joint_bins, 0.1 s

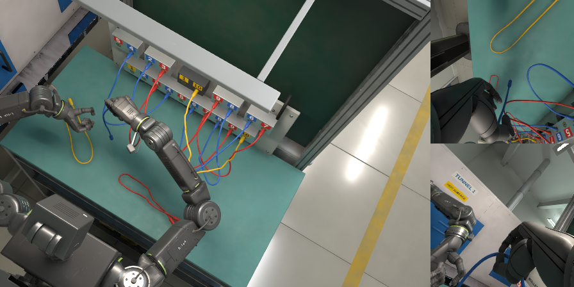R joints 76 17 -54 98 90 -39 -7, 489 149 384, 11 72 -68, 15 67 73, 0, tips 15 30 91, 16 44 92, 6 38 53, -8 36 47, -18 35 43. L joints 100 79 -92 120 -63 57 7, 477 209 247, 69 -68 -25, 48 16 86, 14, tips 14 -21 91, 14 -58 91, 5 -36 62, -9 -34 56, -18 -32 50. Torso joints 657. Base. Camera 16 -312 1710, 38 8 -92, 49 -86 13

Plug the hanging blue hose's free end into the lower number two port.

128 128 128 129 127 128 130 0 128 128 128 128 128 128 128 128 128 128 128 128 128 128 128 122 136 126 134 140 121 136 43 128 128 128 128 128 128 128 128 128 128 128 128 128 128 128 128 128 128 128
